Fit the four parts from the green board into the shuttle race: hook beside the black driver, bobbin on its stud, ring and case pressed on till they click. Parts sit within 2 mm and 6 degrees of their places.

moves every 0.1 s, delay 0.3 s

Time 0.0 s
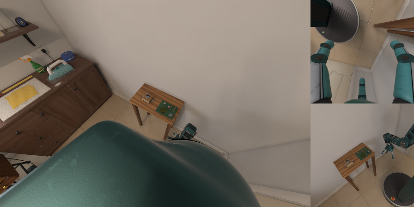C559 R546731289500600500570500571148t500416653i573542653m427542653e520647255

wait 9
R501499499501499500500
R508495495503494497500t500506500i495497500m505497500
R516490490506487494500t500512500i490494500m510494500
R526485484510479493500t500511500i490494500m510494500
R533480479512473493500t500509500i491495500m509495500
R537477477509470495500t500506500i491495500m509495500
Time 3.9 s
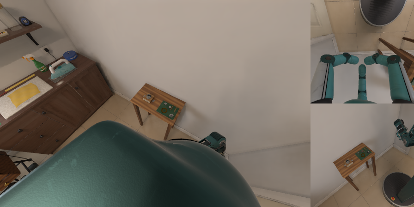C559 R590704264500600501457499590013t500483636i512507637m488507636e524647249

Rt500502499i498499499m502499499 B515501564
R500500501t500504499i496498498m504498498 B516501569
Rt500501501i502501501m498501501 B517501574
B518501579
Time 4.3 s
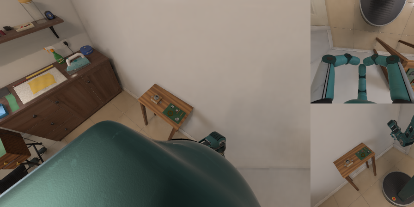C559 R590704264500600501457499590009t500485636i510506636m490506636e524647249

B520502582
B520502583
B519502581
B518501578
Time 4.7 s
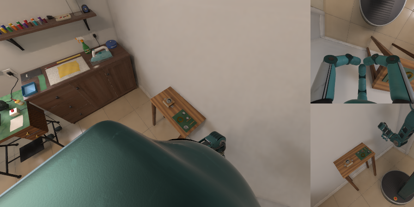C559 R590705264500600501457499590010t500487637i511507636m489507636e524647249

B518501575
B517501571
B515501565
B513501557
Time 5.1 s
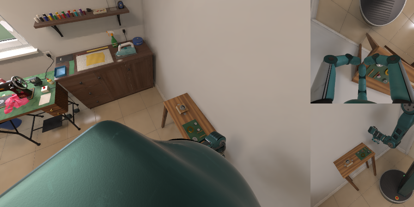C559 R590705264500600500457500590011t500487637i512507636m488507637e524647249

B511501548
R499500499 B509501538
B507500527
B504500516
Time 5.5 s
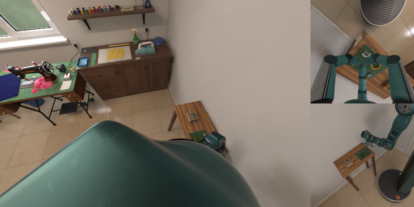C559 R590705264500600500457500590011t500487637i512507636m488507637e524647249

R501500498 B502500507
hold
R500499499
hold
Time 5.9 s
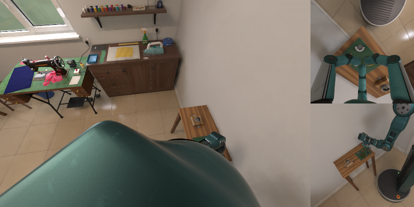C559 R590705263500600500457500590011t500487637i512507636m488507637e524647249

hold
hold
R500502500
R500509500e500509500
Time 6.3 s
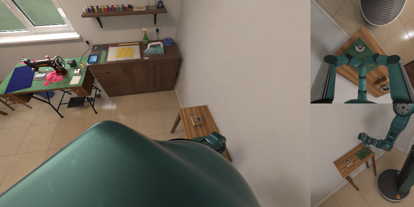C559 R590704263500600500457499590011t500487637i512507636m488507637e524647249

R500517500e500518500
R500523500e500523500
R500527500e500522500
R500526500e500521500
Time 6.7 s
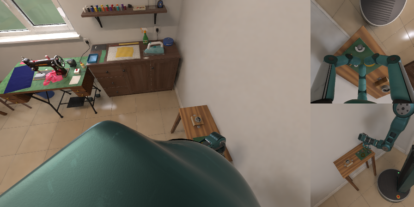C559 R590705263500600500457499590011t500487637i512507636m488507637e524647249

R500521500e500521500
R500520500e500521500
R500520500e500521500
R500518500e500521500
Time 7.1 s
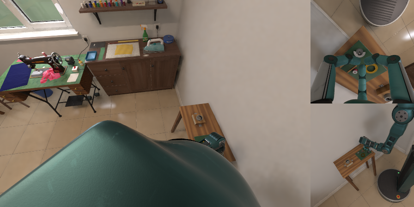C559 R590706263500600500457499590011t500487637i512507636m488507637e524647249

R500512500e500519500
hold
hold
hold
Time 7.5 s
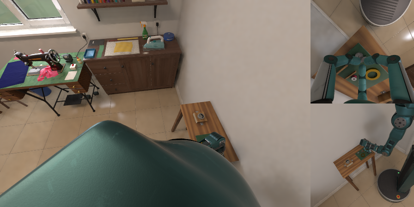C559 R590705263500600500457499590011t500487637i512507636m488507637e524647249

hold
hold
R505507500
R509513500
R507515500
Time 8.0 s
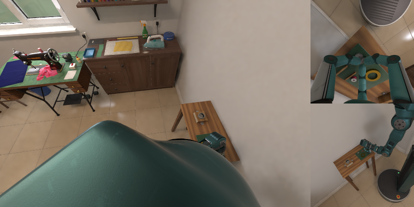C559 R590704263500600500457499590011t500487637i512507636m488507637e524647249

R503514500
R500508500
R499503500
hold
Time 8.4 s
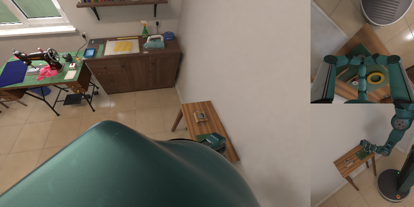C559 R593709263499600500457499590011t500487637i512507636m488507637e526647250

Rt500499501
hold
Rt500498501
Rt500502501i498499501m502499501
Rt500504501i496498501m504498501
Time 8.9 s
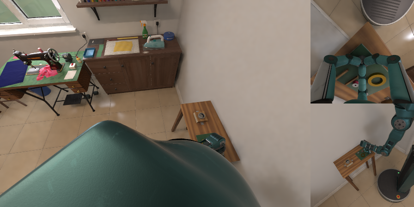C559 R593710263500600501457500590010t500487636i512507636m488507636e527647250

Ri496498500
Rt500499500i496498500m504498500
Ri499500500m504498500
Rt500502499i498499499m502499499
R499502500t500507497i494496496m505497496
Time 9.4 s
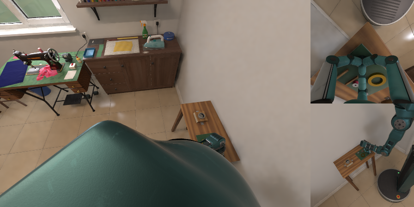C559 R593710263500600501457500590002t500489636i508505636m493504636e527647250

R499500499t500510494i489494492m509495492
R499496500t500510493i488493490m511494490
R500492500t500507495i490494492m509495492
R500489500
R500489500i490494492
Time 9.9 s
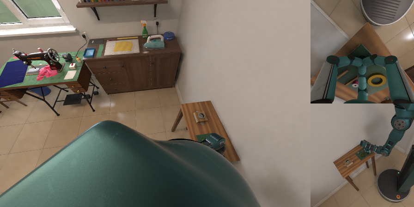C559 R593710263500600501457499590000t500491636i508505636m494504635e526647250

R500490500
R500494500
hold
hold
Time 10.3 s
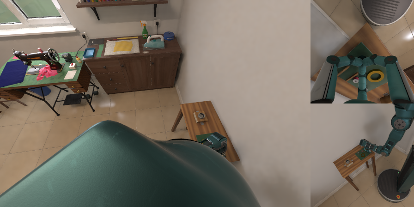C559 R593705263500600500457499590000t500491636i508505636m494504635e526647250

R501498505503507501500
R501496510508515503500
R502495515512523503500
R501495518515529503500
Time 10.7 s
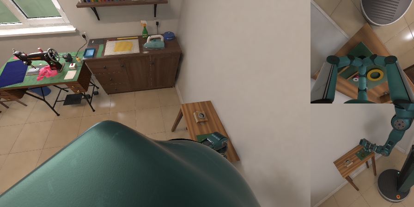C559 R593705264499600502460498592000t500491636i508505636m494504635e527646250

R501494520516532502500
R501493521516532500500i489493491
R500493521516533498500
R499494521515533497500m510494492
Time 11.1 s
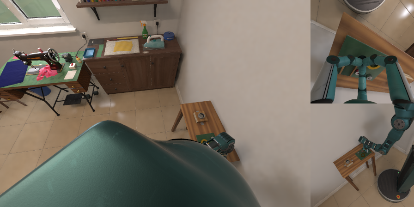C559 R593702272501597522499478597000t500491636i508505636m494504635e531645250

R500494522514533495500t500508494i488492490m510494491
R500494524512534494500i488492490
R500493525508535495500
R500493525505536497500
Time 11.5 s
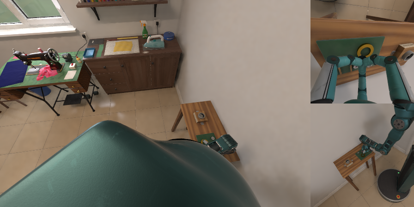C559 R594699282521590538541457581000t500491636i508505636m494504635e528646249

R501493526503537498500
R501493527502537499500
R501493527501536500500
R501493527501537500500
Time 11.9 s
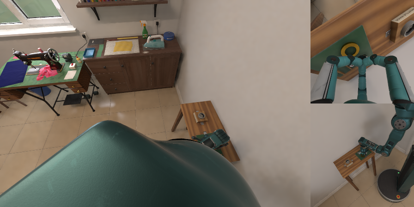C559 R595696292544585528572448546000t500491636i508504636m494504635e526647251

R502493527502537500500
R502495527502537500500
R502496527502537500500
R502496527502537500500
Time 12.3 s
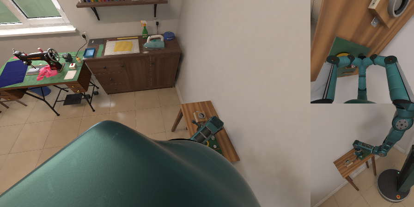C559 R596693303553585502585447502000t500491636i508504636m494504635e530644260

R502497527502536500500
R502498527503536500500
R503498527505536503500
R503498526509535506500
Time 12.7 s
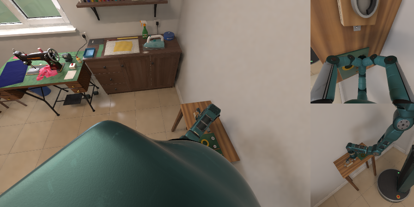C559 R597692314547585476574447458000t500491636i508504636m494504635e537637272

R504498524512533507500i488492489
R503499522514532507500
R503500522516532506500
R502501522518532504500
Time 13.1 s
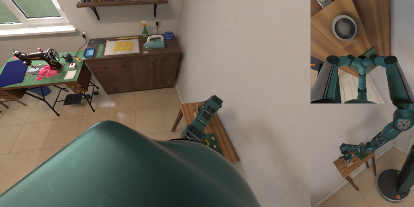C559 R597692325526590466545458421000t500491636i508504636m494504635e546628282

R502503521519531502500
R502506519518530500500
R501509515517527499500
R500512510514522498500
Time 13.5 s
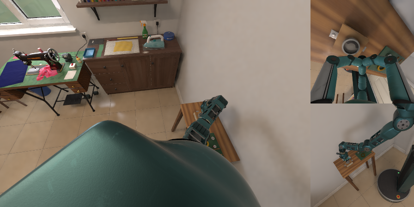C559 R598692335507598482505482402000t500491636i508504636m494504635e548627281

R500513505509514498500
R500511502505507498500
R500507500502503499500
hold
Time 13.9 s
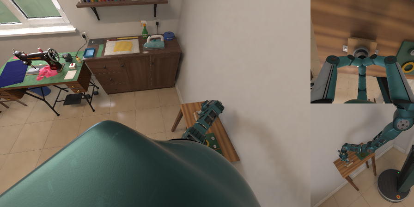C559 R599697340506600500473501404000t500491636i508504636m494504635e544632277

Rt500508495i488492489
Ri488492489
Ri488492489
Ri488492489
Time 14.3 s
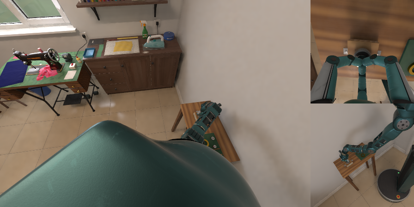C559 R599699340507600501470503405000t500491636i508504636m494504635e543633276

Ri488492489
Ri488492489
Ri488492489
Ri488492489
Ri488492489
R499502500i488492489
R498503499500500499500i488491489
R498504499i488491489
R499504500i488491489
R499502500i488491489
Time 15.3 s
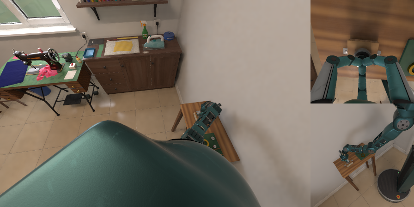C559 R598699340507600501470503405000t500491636i508504636m494504635e543633276

R498501500i488491489
R498501500500500501500i488491489
R499502500500500503500i488491489
R500503500500500504500i488491488
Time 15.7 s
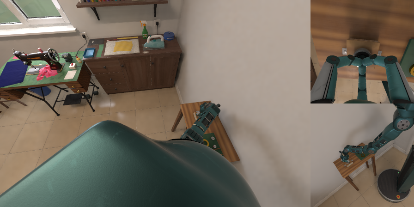C559 R598701340508600501470503405000t500491636i508504636m494504635e542633276

R500503500499500505500i488491488
R500504500499500505500i488491488
R500504500499500505500i488491489m510494492
R500504499i488491489
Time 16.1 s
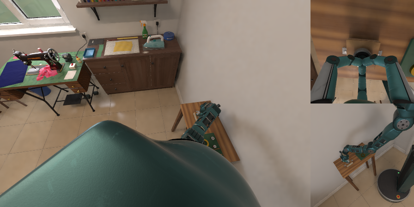C559 R598701340504600501470502405000t500491636i508504636m494504635e545631277

R500503500i488491488
Ri488491488
Ri488491488
R500501500500500501500i488491488
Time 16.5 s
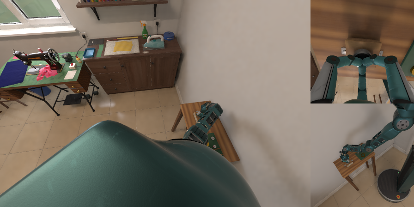C559 R598703340498600500470500405000t500491636i508504636m494504635e547629279

Ri488491489
Ri488491489
Ri488491489
Rt500506496i491493492m508496494
